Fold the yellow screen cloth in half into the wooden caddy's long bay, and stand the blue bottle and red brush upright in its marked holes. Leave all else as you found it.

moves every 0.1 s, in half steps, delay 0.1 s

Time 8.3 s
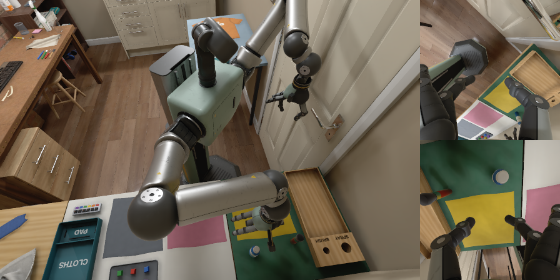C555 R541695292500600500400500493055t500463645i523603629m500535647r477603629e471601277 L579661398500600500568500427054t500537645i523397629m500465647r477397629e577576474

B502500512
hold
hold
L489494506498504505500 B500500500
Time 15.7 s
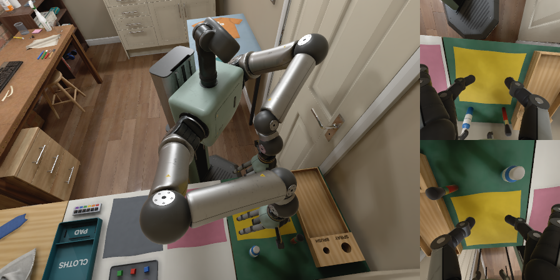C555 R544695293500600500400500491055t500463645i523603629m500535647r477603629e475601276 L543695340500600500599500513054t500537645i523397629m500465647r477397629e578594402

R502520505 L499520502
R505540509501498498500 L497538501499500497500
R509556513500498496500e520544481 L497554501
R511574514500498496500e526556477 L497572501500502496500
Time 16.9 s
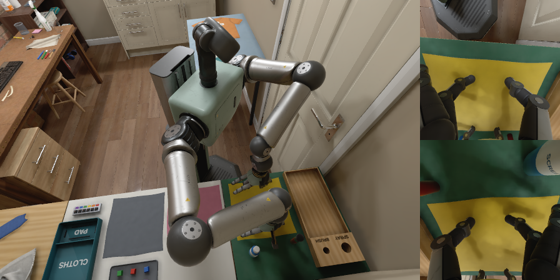C555 R548725296503600500401503488055t500463645i523602629m500535647r477603629e484621269 L543723340504600500599496512054t500537645i523397629m500465647r477397629e578609390

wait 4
R501496503
hold
hold
hold
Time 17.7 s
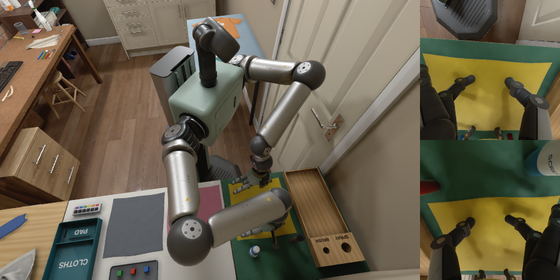C555 R548724296503600501401503488055t500463645i523602629m500535647r477603629e484621269 L543723340504600500599496512054t500537645i523397629m500465647r477397629e578609390

Lt500491500m500509500
hold
hold
hold
hold
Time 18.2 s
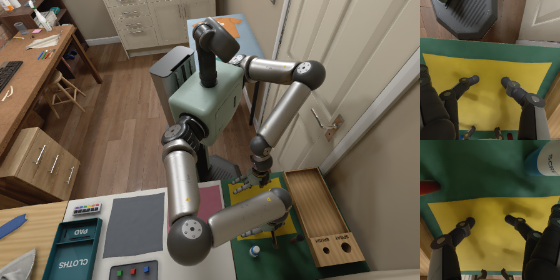C555 R548724296503600501401503488055t500463645i523602629m500535647r477603629e484621269 L543723340504600500599496512037t500528645i523397629m500473647r477397629e578609390

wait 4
Rt500509500m500491500
hold
Rt500508500
hold
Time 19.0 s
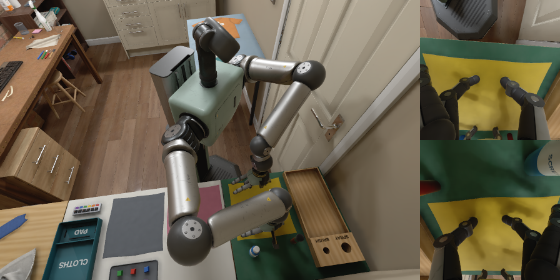C555 R548724296503600501401503488040t500470645i523602629m500528647r477603629e484621269 L543723340504600500599496512037t500528645i523397629m500473647r477397629e578609390

hold
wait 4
R498504504 L499504502
R498508504 L499510502
R499512502 L499512502
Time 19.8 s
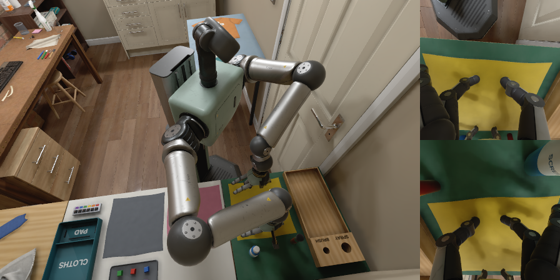C555 R548725296503600501401503488037t500472645i523602629m500527647r477603629e484622269 L543724340504600500599496512037t500528645i523397629m500473647r477397629e578610390

R499512502 L501512503
R499512502 L501512503
R501516503 L499512502
hold
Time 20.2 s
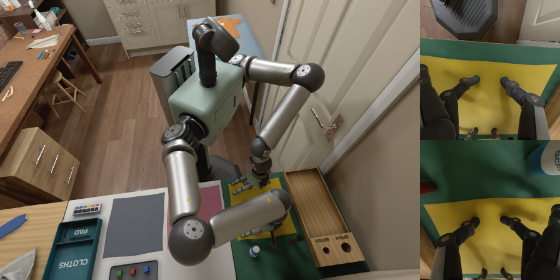C555 R547727296503600500401503488037t500472645i523602629m500526645r477603629e485622269 L543726340503600500599497512036t500528645i523397629m500474646r477397629e578612389

hold
hold
L504510502
R499512502
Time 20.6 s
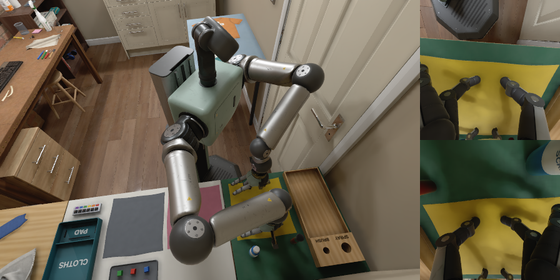C555 R548727296503600500401503488037t500472645i523602629m500527645r477603629e486623269 L542726340503600500599497512036t500528645i523397629m500475645r477397629e578612389

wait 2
Lt500483500m500508502
Lt500481498m500511500
Lt500480497
Lt500483496m500513498
L507512503t500489497
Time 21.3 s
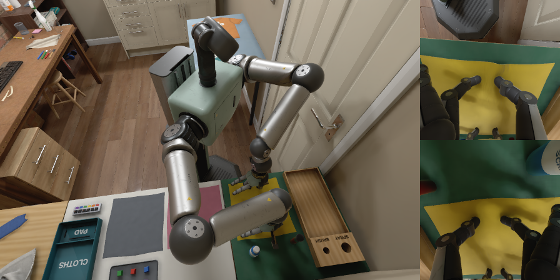C555 R548727296503600500401503488037t500472645i523602629m500527645r477603629e486623269 L542726340502600500599498511017t500512644i523397629m500477646r477397629e578612389

Lm500512499
hold
hold
Lm500513498
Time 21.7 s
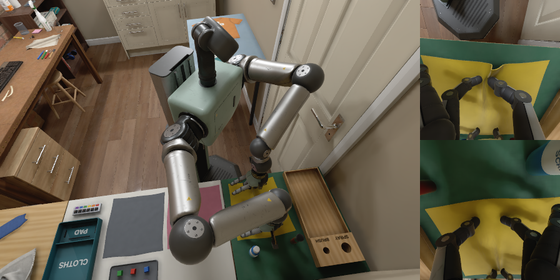C555 R548727296503600500401503488037t500472645i523602629m500526645r477603629e486623269 L542726340502600500599498511008t500504642i523397629m500478646r477397629e579612389

hold
hold
Rt500512500m500492502
Rt500520498m500490501
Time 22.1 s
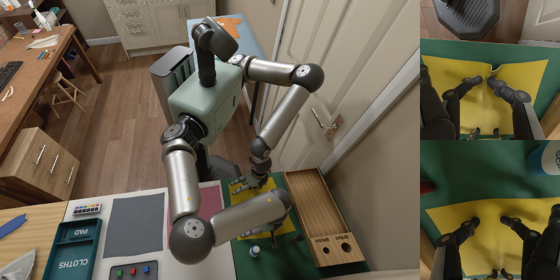C555 R548727296503600500401503488036t500473645i523602629m500526645r477603629e486623269 L542726340502600500599498511007t500503641i523397629m500479646r477397629e579612390

Rt500520497m500489500
Rt500519496m500488499
Rm500488499
R505512502
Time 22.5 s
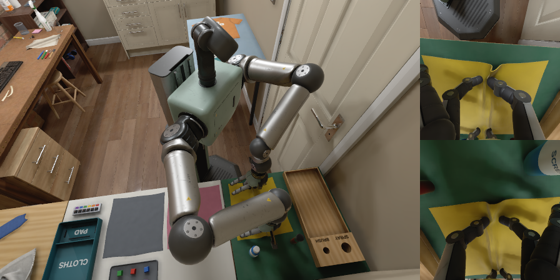C555 R547727296502600500401502488012t500494642i523602629m500523645r477603629e486623269 L541726340502600500599498511007t500503641i523397629m500479646r477397629e579612389

Rm500489499
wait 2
R507510503t500495503m500502501 L512508503t500505504m500499501
R507508503t500498503 L512506503t500502504
R505506502t500499503m500502501 L509506504t500501503
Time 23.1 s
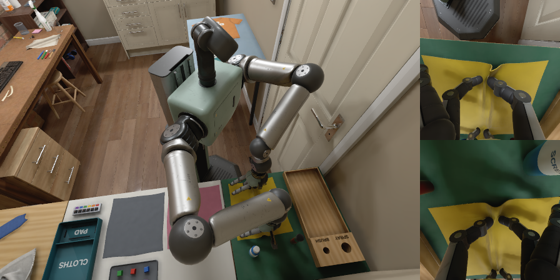C555 R547727296502600500401502488012t500496643i523602629m500525645r477603629e486622269 L542726340502600500599498511011t500505643i523397629m500477646r477397629e579612390

Rt500501502m500502502 L505504502t500497501m500500501
R501504503t500503501m500502501 Lt500499500m500501500
Rt500504498i500499501m500492499r500499501 L503502503t500490495i500503503m500519494r500503503
R499504502t500515491i500495504m500473491r500495504 Lt500480487i500506505m500536484r500506505
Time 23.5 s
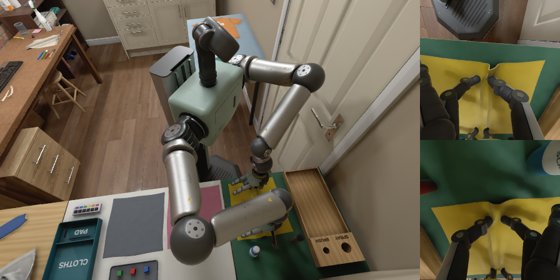C555 R548726296503600500401503488013t500497645i523602629m500528646r477602629e486622269 L543726340503600500599497512012t500504645i523397629m500475646r477397629e579612390

R499502502t500524484i500494505m500458481r500494505 L501500503t500474481i500506505m500543475r500506505
Rt500523483i500494505m500461479r500494505 Lt500476483i500506505m500537478r500506505
R498496504t500523484i500494505m500464480r500494505 Li500506505r500506505
Ri500494505r500494505 Li500506505r500506505
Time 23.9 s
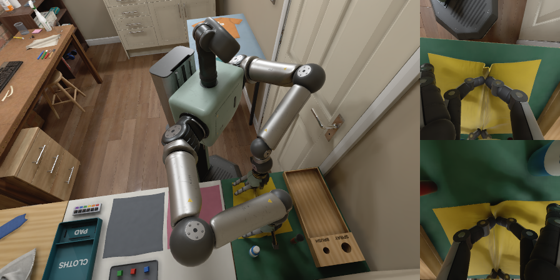C555 R548727296503600501401503488000t500502642i523596634m500517643r477596634e485623269 L543726340504600500599496512000t500500642i523404635m500484644r477404635e578611390

Ri500493505r500493505 L499498502i500507505r500507505
Ri500493504m500464480r500493504
Ri500495503r500495503
Ri500495503r500495503 Li500502501r500502501
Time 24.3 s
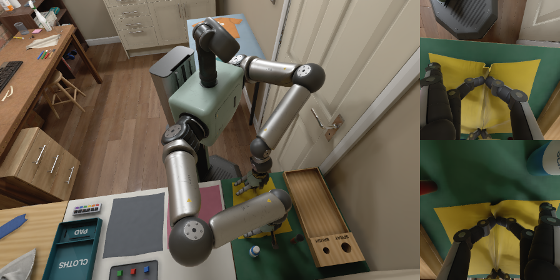C555 R548727296503600501401503488000t500502642i523588640m500518644r477588640e485623269 L543726340504600500599496512000t500500642i523411640m500484644r477411640e578611390

Rt500523484i500494503r500494503 Li500502501r500502501
Li500502501r500502501
R499500502i500496502r500496502 Li500503502r500503502
Ri500496502m500463479r500496502 L499502502i500503502r500503502
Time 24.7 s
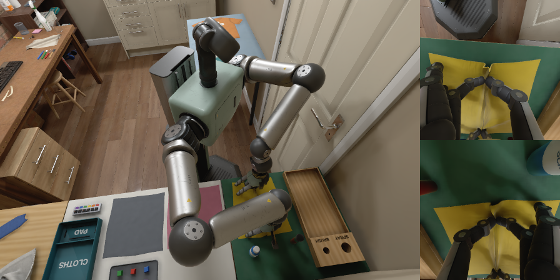C555 R548727296503600501401503488000t500502642i523582643m500518644r477582643e485623269 L543726340504600500599496512000t500500642i523413641m500484644r477413641e578611390

Ri500496502
Li500501500r500501500
Rt500524483
L498498504
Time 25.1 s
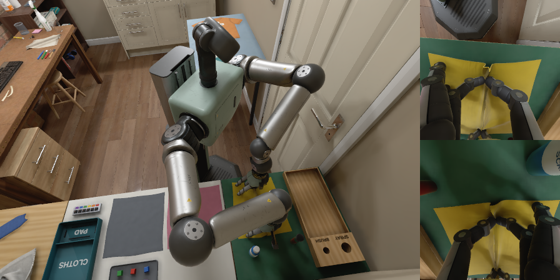C555 R548727296503600501401503488000t500502642i523580644m500518644r477580644e485623269 L543726340504600500599496512000t500500642i523416643m500484644r477416643e578611389

Li500503501r500503501
R498494504 L499494502i500504502r500504502
R498488504 L501486503i500504502r500504502
R499478502r500498501 L501478503i500504502r500504502e495482506
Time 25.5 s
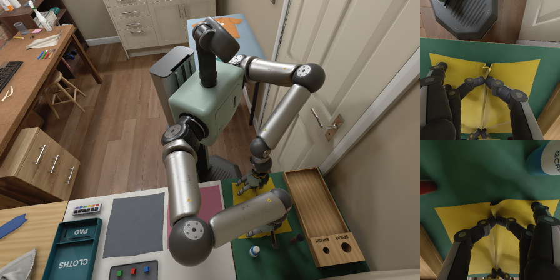C555 R548726296503600501401503488000t500502642i523579645m500518644r477579645e484622269 L543725340504600500599496512000t500500642i523420644m500484644r477420644e578611390

R499466502i500499500 L498468504
R498466504r500499500 L498466504
R498474504 L499474502
R499484502 L499484502
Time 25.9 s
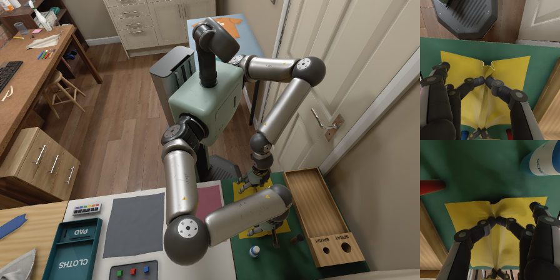C555 R548719296503600501401504488000t500502642i523578645m500518644r477577645e482620269 L543719340504600500599496512000t500500642i523422645m500484644r477422645e578606392

hold
L499498502
hold
R500498504
R500490504 L498492504
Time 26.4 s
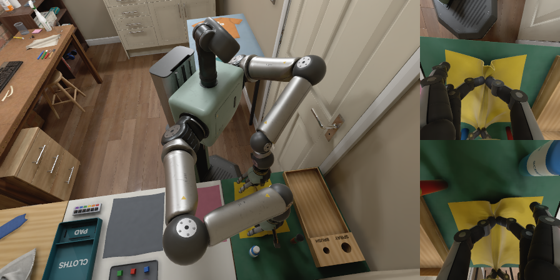C555 R548719296503600501401503488000t500502642i523578645m500518644r477577645e482619269 L543718340504600500599496512000t500500642i523422645m500484644r477422645e577606392

R498480504 L499480502
R499460502 L499460502
R499436502 L498436504
R514428504e502464514 L515430505
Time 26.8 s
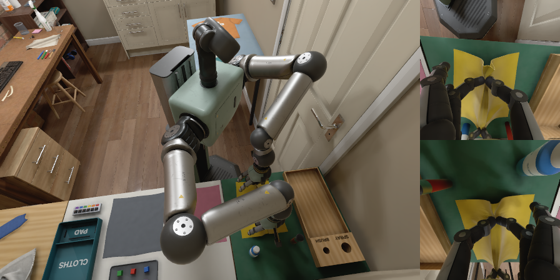C555 R548710296504600501401504488000t500502642i523578645m500518644r477577645e480616270 L543709340504600500599496512000t500500642i523422645m500484644r477422645e577601395

R543440507e534462522 L544442505
R574464505499500502500 L573466505501500503500
R597492505498500504500 L594492506500500504500
R606510504 L603510505e535506534
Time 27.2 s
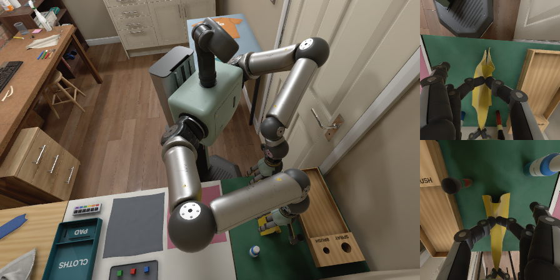C555 R562702297502600500401502488000t500502642i523578645m500518644r477577645e493610276 L557702340502600500599498512000t500500642i523422645m500484644r477422645e583597404

R605512506499500502500 L603514505499498502500e530508527
R599512505499500502500 L596514506499498502500e529512524
R593514507 L593518509499500502500e527518519
R586520509 L585524510e525522513
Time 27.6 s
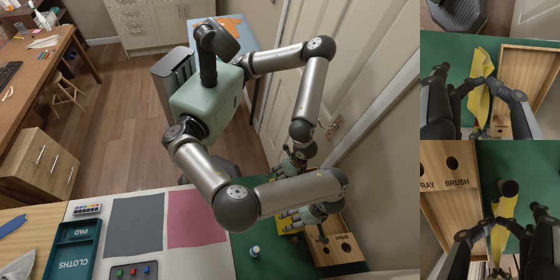C555 R585706298500600500401500488000t500502642i523578645m500518644r477577645e514611285 L579705341500600500599500512000t500500642i523422645m500484644r477422645e589600410

R575526508 L573528509e521522507
R563530507 L562528509
R556528508 L558528509
R553524509 L553526509
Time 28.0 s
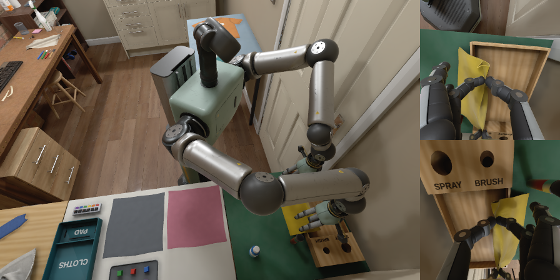C555 R600712299500600500401500488000t500502642i523578645m500518644r477577645e528617295 L594712343500600500599500512000t500500642i523422645m500484644r477422645e593604411

R550522510 L550524510
R547520508 L544522509
R541520508 L539520507
R535518505 L535518505e515530500
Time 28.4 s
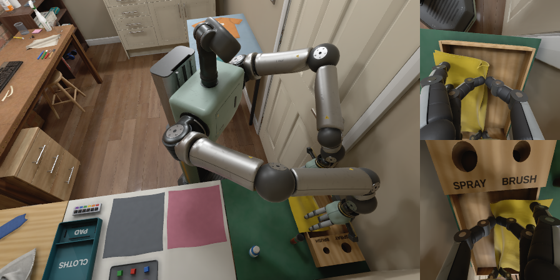C555 R611718301500600500401500488000t500502642i523578645m500518644r477577645e538623304 L605717344500600500599500512000t500500642i523422645m500484644r477422645e596608412

R531516505 L530516507e517532501
R526516505 L528516506e512526499
R523512504 L523512504e508524497
R512508503 L514508504
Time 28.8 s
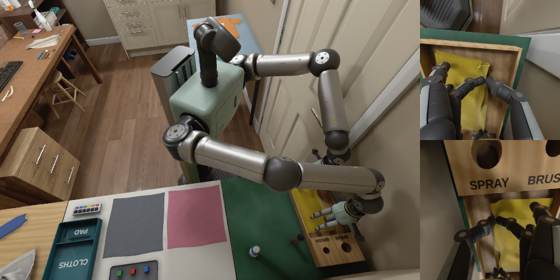C555 R617722301500600500401500488000t500502642i523578645m500518644r477577645e544629312 L611721345500600500599500512000t500500642i523422645m500484644r477422645e599614412

R504502502
R497498501
hold
hold
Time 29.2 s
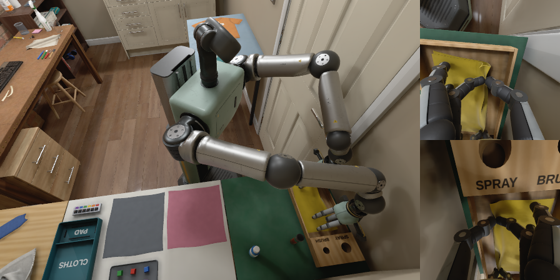C555 R618722302500600500401500488000t500502642i523578645m500518644r477577645e545630313 L612721345500600500599500512000t500500642i523422645m500484644r477422645e599614412

hold
hold
R494498499 L498498499
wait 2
L497498501
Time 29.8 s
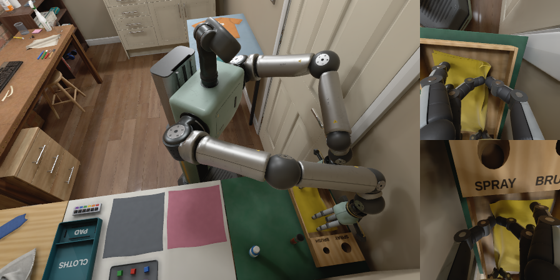C555 R618722301500600500401500488000t500502642i523578645m500518644r477577645e544630313 L612721345500600500599500512000t500500642i523422645m500484644r477422645e599614412

hold
Rt500523484m500463479 Lm500537479
R495498502t500511491i500507497m500473487r500507497 Lt500486490i500494497m500529486r500494497
R495496502t500486500i500514492m500494498r500517491 L497496501t500506499i500483490m500511497r500483490
R495494502t500468502i500520487m500510502r500515491 L497492501t500520502i500482489m500498502r500482489
R495490502t500468503m500516503r500513491 L497490501t500521502i500487491m500494503r500487491
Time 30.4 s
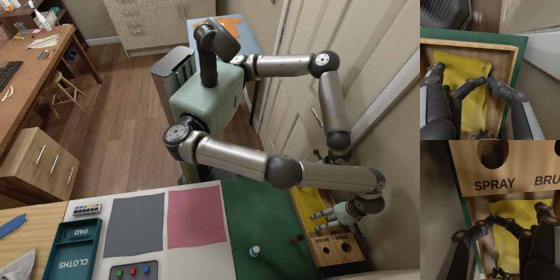C555 R618722301500600500401500488006t500491643i523590638m500515643r477591638e544629313 L612721345500600500599500512002t500507643i523409638m500487644r477409638e599614412

R493484501t500475502i500510493r500510492 L495484502t500518502i500489491m500491503r500489491
R491474500t500488500i500505496m500507501r500509493 L491472500t500508501m500496501
R484458501t500490501i500504497 L481456498
R470448499t500496500 L468444498
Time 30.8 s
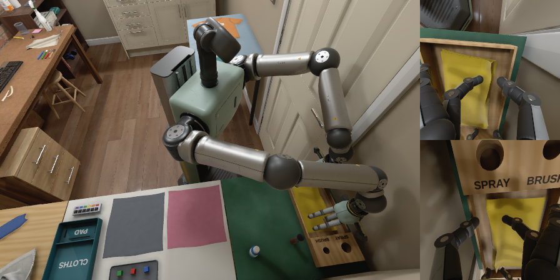C555 R616716301500600500401500488044t500469645i523601631m500530647r477602630e542625311 L610715344500600500599500512024t500522645i523399630m500480646r477399630e598611413

R443444494t500499500 L441442495
R418446491500502500500 L417444493
R406448485503514499500t500501500 L405448501
R409450483504526495500e414462428 L405454511e485466509
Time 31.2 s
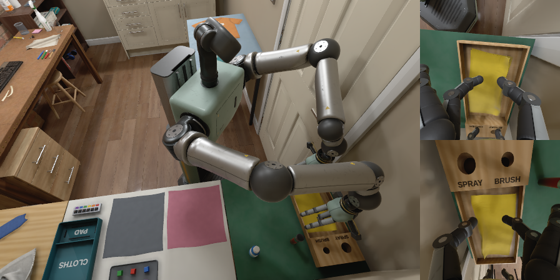C555 R601704299501600500400501493045t500468645i523602629m500530647r477603629e527614295 L594703344501600500599499512024t500522645i523398629m500480646r477398629e595603415

R421458481505538494500e415464441 L408460528e490468517
R434466485505548494500e423478452 L412464543e495474526
R443470485506552492500e430494457 L418470549e499480526
R450472484506550492500 L427474544e497484521
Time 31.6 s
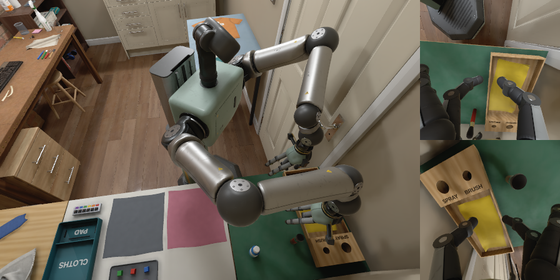C555 R586696295508600502404507526044t500468645i523602629m500530647r477603629e508608283 L575695352501600500599499512024t500522645i523398629m500480646r477398629e593596420

R451474482506552492500 L446482531e498488514
R448476483506552492500e432496471 L467488520
R448478483506552492500e431490477 L484494510
R450482484507552490500e433500478
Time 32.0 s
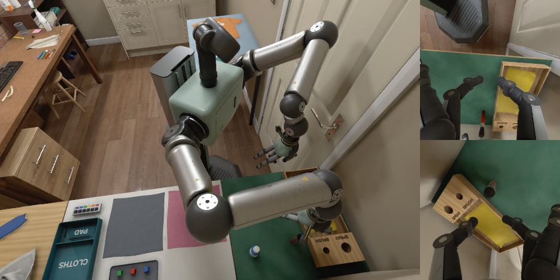C555 R575691290516599501422512562044t500468645i523602629m500530647r477603629e492607276 L567692356501600500599499512024t500522645i523398629m500480646r477398629e592594423

R450486484505552489500
R450488484504552491500
R450490484506552492500
R449494486506552492500
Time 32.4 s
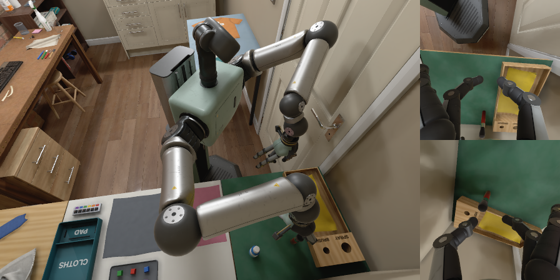C555 R564688286523597497454514588044t500468645i523602629m500530647r477603629e476611271 L567692356500600500599500512024t500522645i523398629m500480646r477398629e592594423

R449498486506552492500
R450502484506552492500e445508495
R452506485504552491500e447502500
R451508487504552491500e451512497
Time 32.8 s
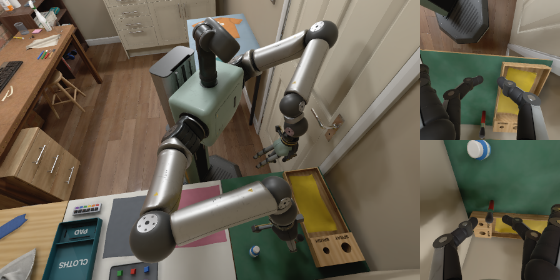C555 R554689282528596491493512599044t500468645i523602629m500530647r477603629e463614270 L567692356500600500599500512024t500522645i523398629m500480646r477398629e592594423

R451510487506552492500e454524494
R450514484506554492500e456526495
R450516484504552491500
R450516484504552491500
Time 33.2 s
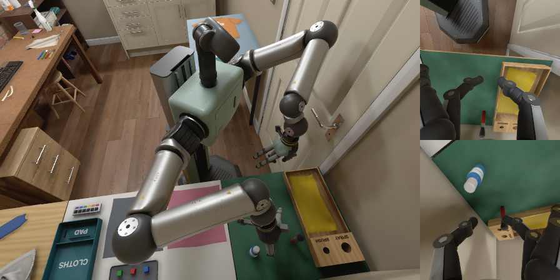C555 R543692278529594483532507594044t500468645i523602629m500530647r477603629e453620269 L567692356500600500599500512024t500522645i523398629m500480646r477398629e592594423

R452514485504552491500
R456514486504550491500
R466510489503538493500
R475508493504526495500
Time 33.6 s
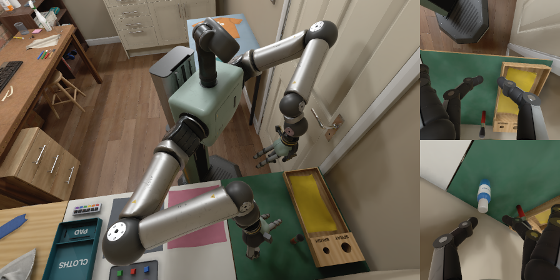C555 R533696274528593475563501577044t500468645i523602629m500530647r477603629e445626269 L567692356500600500599500512024t500522645i523398629m500480646r477398629e592594423

R487502499501514498500
hold
hold
R499498502500500500500
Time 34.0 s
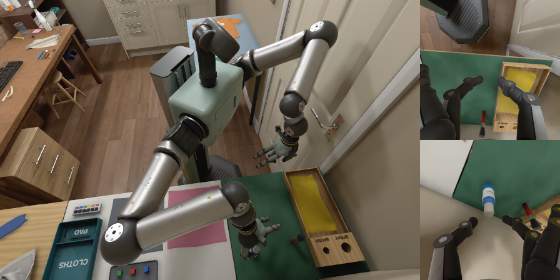C555 R532696274527593474568500573044t500468645i523602629m500530647r477603629e445627269 L567692356500600500599500512024t500522645i523398629m500480646r477398629e592594423

hold
R499500502
R499508502
R499518502
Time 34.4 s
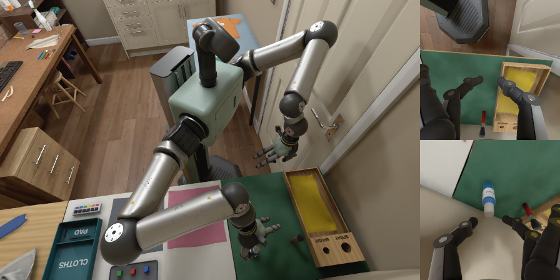C555 R532697273527593474568500573044t500468645i523602629m500530647r477603629e444628269 L567692356500600500599500512024t500522645i523398629m500480646r477398629e592594423

R499534502
R499548502
R500550500e503510497
R499546502e507506499
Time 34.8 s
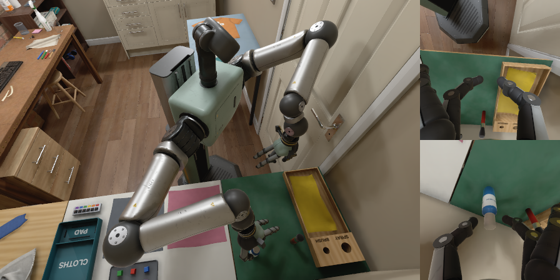C555 R532707273527593474568500573044t500468645i523602629m500530647r477603629e445630268 L567692356500600500599500512024t500522645i523398629m500480646r477398629e592594423

R501534503
R501522503
R499510502
hold
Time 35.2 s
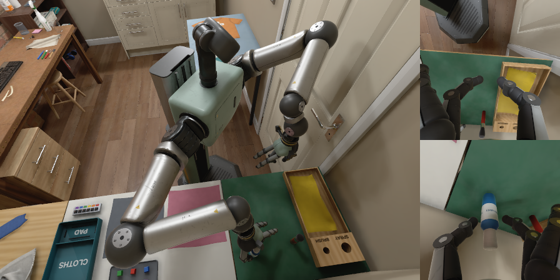C555 R532713273527593474568500573044t500468645i523602629m500530647r477603629e445631268 L567692356500600500599500512024t500522645i523398629m500480646r477398629e592594423

hold
hold
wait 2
R503496503
hold
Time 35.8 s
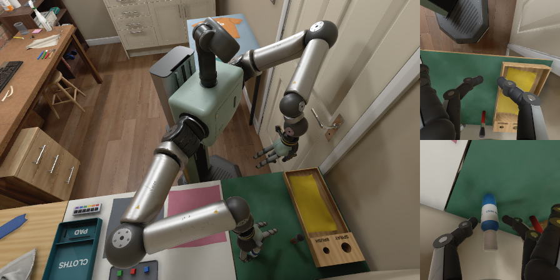C555 R532713273528593474568500573044t500468645i523602629m500530647r477603629e446631268 L567692356500600500599500512024t500522645i523398629m500480646r477398629e592594423

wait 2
R498498504t500503500m500497500
R498498505t500505500m500495500
Rm500495500
Rt500505500m500495500
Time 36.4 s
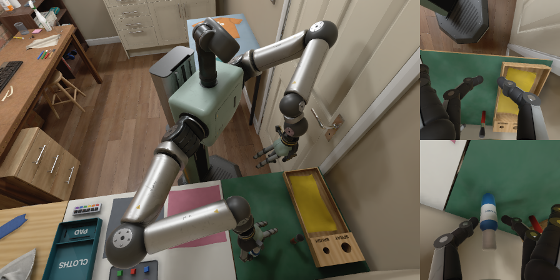C555 R532712273528593474568500573038t500471645i523602629m500527647r477603629e446631268 L567692356500600500599500512024t500522645i523398629m500480646r477398629e592594423

Rt500505500m500495500
Rm500495500
Rt500505500m500495500
Rt500505499m500492498
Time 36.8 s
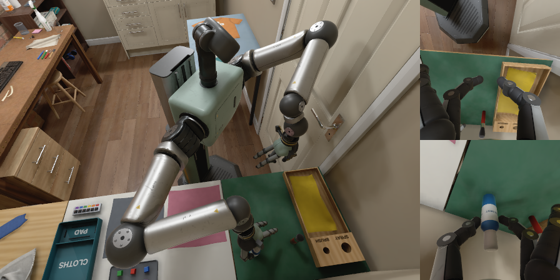C555 R532712273528593474568500573030t500475645i523602629m500522647r477603629e446631268 L567692356500600500599500512024t500522645i523398629m500480646r477398629e592594423

Rt500516494i500495504m500475489r500497502
R499496502t500527488i500494505m500461478r500494505
R499484502t500530485i500494505m500458474r500494505
R501470503t500530486i500494505m500458475r500494505
R509448504i500494505r500494505
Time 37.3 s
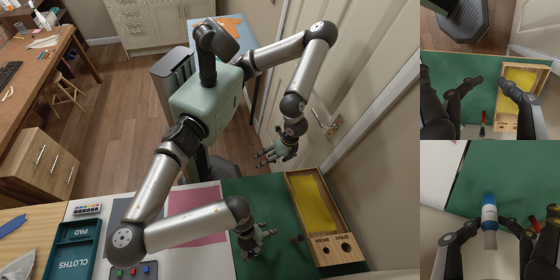C555 R532710273528593474568500573024t500478644i523597634m500520646r477597634e445631268 L567692356500600500599500512024t500522645i523398629m500480646r477398629e592594423

R520426505i500493505r500493505
R532410506i500493504r500493505
R544406505e541434508
R557410506500494500500i500495503r500496502e548422515
